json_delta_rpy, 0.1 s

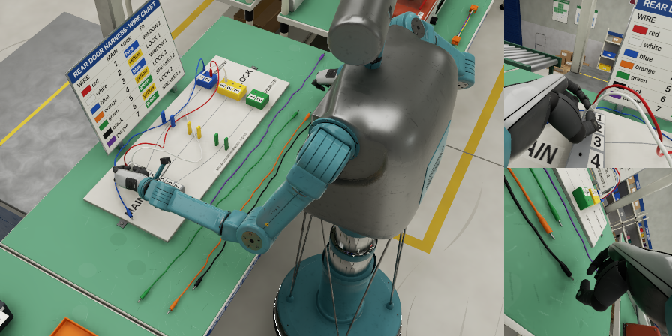R 275 -371 33, 6 -36 -93, 100 5 4, 5, tips 18 32 106, 18 62 108, 7 43 74. L 627 242 69, 50 -69 -53, -84 -53 -10, 0, tips 17 -34 107, 20 -54 108, 6 -45 62. Base. Camera -252 1070 1443, 32 -56 -77, -87 -49 -1

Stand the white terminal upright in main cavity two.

{"left": {"position": {"x": 1.1, "y": -3.7, "z": -0.3}, "rotation": {"roll": -3.6, "pitch": 0.2, "yaw": -0.1}}}
